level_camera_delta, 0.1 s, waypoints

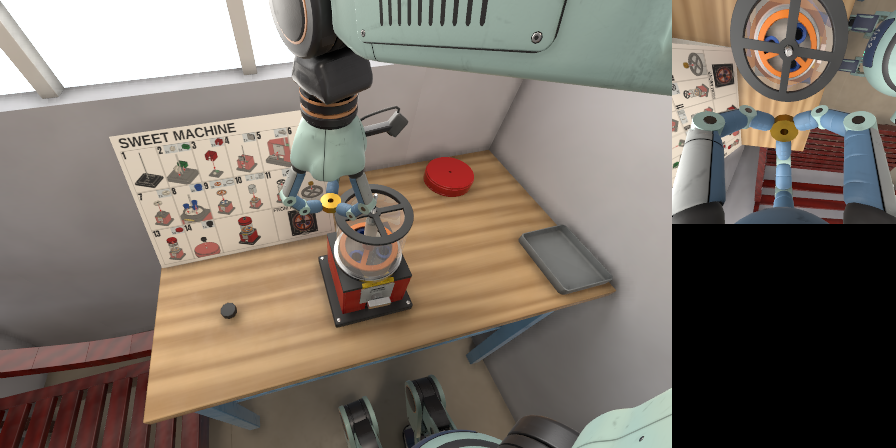R -8 326 289, -1 100 1, -12 0 -99, 24, tips 0 -20 132, 18 10 132, -17 9 132. Base. Camera 619, 0 79 62, 100 0 0

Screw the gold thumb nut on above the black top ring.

R549482517500476499486t500503498i494497497m505498497 B501499500
